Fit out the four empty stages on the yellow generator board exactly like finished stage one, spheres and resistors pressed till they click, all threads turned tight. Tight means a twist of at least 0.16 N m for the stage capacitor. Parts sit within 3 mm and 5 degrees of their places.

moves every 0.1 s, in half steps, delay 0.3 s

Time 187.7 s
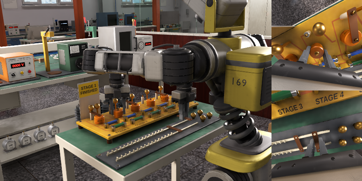C515 R549611540500600500574500567015e604564587 L478611555500600500600500508043e466539486

R436468597e487468508
R435476598e479470505
R435482598
R434490600
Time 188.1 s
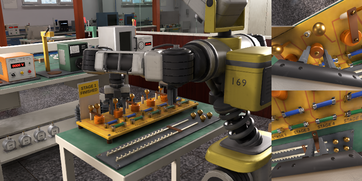C515 R538601557501600500574500567015e602556590 L478611555500600500600500508043e466539486

R435494598
R439502592
R444508581
R456516564
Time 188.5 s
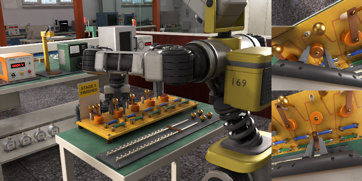C515 R524597579501600499574500567015e595551590 L478611555500600500600500508043e466539486

R469518549502500501500
R482520529
R491516513
R498510503
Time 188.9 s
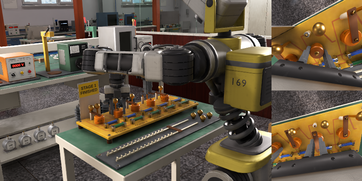C515 R514599593501600499574500567015e585550587 L478611555500600500600500508043e466539486

R497504501
hold
hold
hold
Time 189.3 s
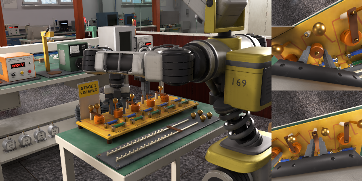C515 R511602597500600500574500567015e582550586 L478611555500600500600500508043e466539486

R501508498
R501514498
R500516500
R500514500
R500514500
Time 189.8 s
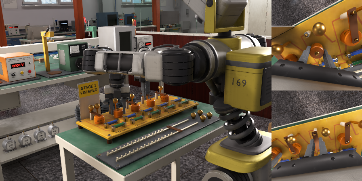C515 R511603597500600500574500567015e582551585 L478611555500600500600500508043e466539486

R500514500
R500508500
R500506500
hold
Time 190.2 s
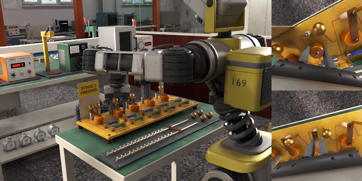C515 R511606597500600500574500567015e582552585 L478611555500600500600500508043e466539486

hold
R500500500
hold
hold
hold
R500500500500500500510 L500500500500504500510
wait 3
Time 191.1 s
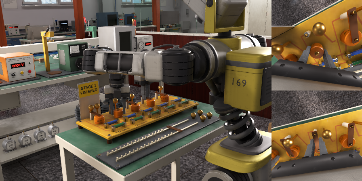C515 R511607597500600500574500567015e582553585 L478611555500600500600500508043e466539486

R500494500 L500494500
R500478500 L500482500
R508464496 L500470500
R530462484498500499500 L500462500
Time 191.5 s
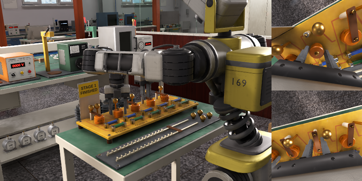C515 R511607597500600500574500567025e582553585 L478611555500600500600500506053e466539486

R553470473495500497513 L509460494500498500500
R573482465493500495500 L534462482500492500500
R584490459493500493500 L560470469500484500476
R588494456493500493500 L582482459500476500500
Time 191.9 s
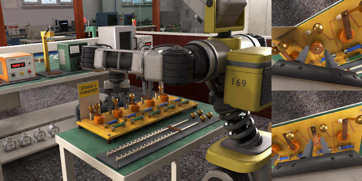C515 R515600595501600499574500567025e585551587 L478604555500600500600500506053e466536486

R589498455493500493500e575500511 L593492453500472500500
R589504455493500493500 L597500450498472499500
R589506455490500493500 L598506449498470499500
R588510456490500493500 L597510450498470499500
